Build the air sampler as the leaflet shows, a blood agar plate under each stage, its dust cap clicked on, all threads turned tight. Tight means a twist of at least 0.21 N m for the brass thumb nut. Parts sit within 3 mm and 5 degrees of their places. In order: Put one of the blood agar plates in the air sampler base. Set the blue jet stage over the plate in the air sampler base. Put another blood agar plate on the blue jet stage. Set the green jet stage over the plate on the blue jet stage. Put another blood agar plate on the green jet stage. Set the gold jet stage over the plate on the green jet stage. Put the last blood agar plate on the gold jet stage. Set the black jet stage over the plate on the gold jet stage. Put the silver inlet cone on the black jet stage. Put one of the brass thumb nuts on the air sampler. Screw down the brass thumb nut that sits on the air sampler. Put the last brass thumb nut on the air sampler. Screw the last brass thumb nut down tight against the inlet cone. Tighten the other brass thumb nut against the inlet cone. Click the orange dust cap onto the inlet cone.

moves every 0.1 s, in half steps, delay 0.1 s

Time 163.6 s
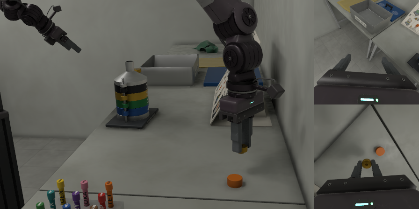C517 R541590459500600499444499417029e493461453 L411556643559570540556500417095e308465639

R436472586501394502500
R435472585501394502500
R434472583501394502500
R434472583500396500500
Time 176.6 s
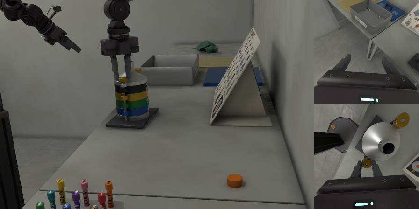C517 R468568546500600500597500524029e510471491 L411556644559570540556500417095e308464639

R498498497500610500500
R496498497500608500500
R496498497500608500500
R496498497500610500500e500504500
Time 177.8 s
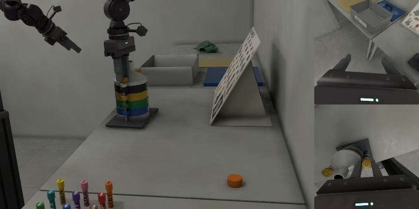C517 R469568545501600500439500421029e508477488 L411557644559570540556500417095e309464639

R496498500503610501500
R496498500503608501500e497502495
R497498499500608500500
R497498499500610500500
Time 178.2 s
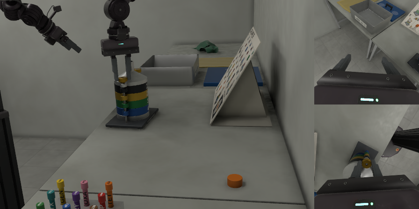C517 R468568545500600500400500491029e507478487 L411556644559570540556500417095e308464639

R497498499502610499500
R497498499503608501500
R497498499501608502500e497502499
R497496499500602500510
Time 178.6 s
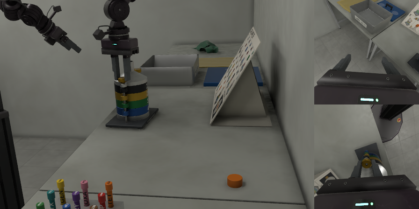C517 R468568545500600500425500567029e507480486 L411556644559570540556500417095e308464639

R497496499500564500508
R497496499501524502500
hold
hold
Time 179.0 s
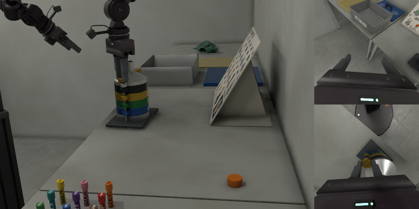C517 R468567545500600500448500585037e506480485 L411556644559570540556500417095e308464639

hold
hold
hold
R501500497
hold
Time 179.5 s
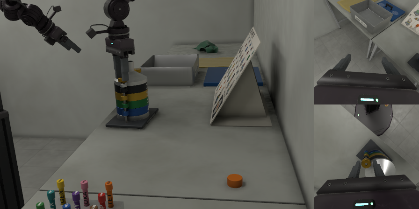C517 R468567546500600500448500585037e506480485 L411557644559570540556500417095e308465639

R499500498
hold
R499500498500492500500
R499500498500454500500
R499498498502414499500
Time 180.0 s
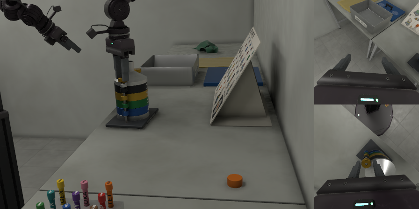C517 R468568546500600500442500582037e506480485 L411557644559570540556500417095e308465639

R499498498502394499500
R499500498499392498500e507490512
R499500498499392498500
R499498498500392500500
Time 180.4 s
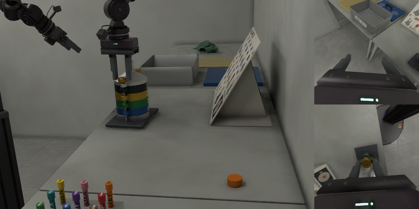C517 R468568546500600500401500517037e507478487 L411556644559570540556500417095e308465639

R498498497500390500500
R500500496500392500500
R499500498500392500500e505490509
R500498500502392499500
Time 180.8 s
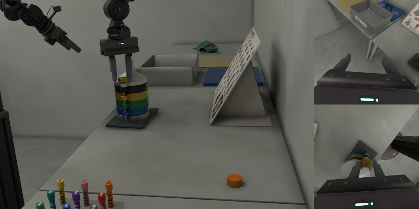C517 R468568545500600500420500440037e508477487 L411557644559570540556500417095e308465639

R500498500502390499500
R501500497499390498500
R498500497499392498500
R499500498500392500500e505488509
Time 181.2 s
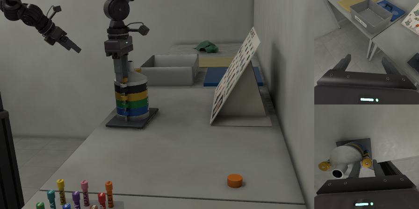C517 R468568546500600500491500400037e508476488 L411557644559570540556500417095e308465639

R499498498500392500500
R499498498500392500500
R499500498500390500500
R499500498500390500500
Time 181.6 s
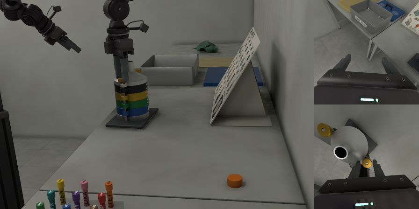C517 R468568546500600500566500425037e509474489 L411557644559570540556500417095e308465639

R498498497500392500500e505490504
R499498498500392500500
R499500498500392500500
R499500498500392500500e506486506
